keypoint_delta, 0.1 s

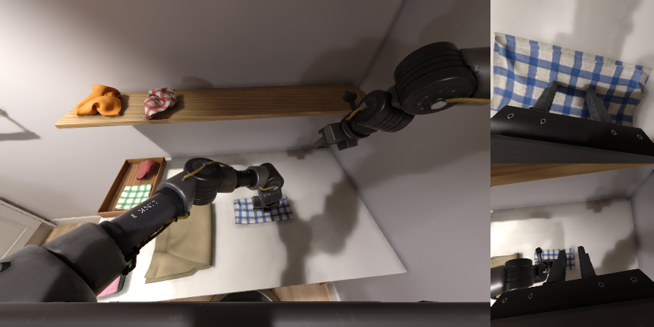R 252 353 408, -14 85 51, 96 0 26, 23. L 85 729 371, -2 98 21, 99 0 11, 55. Base. Head 0 48. Camera 1525, 0 74 67, 100 0 0

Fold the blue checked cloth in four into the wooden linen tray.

R500501501500499500500499500 L498503500497500500506501501 B500500500 E499500
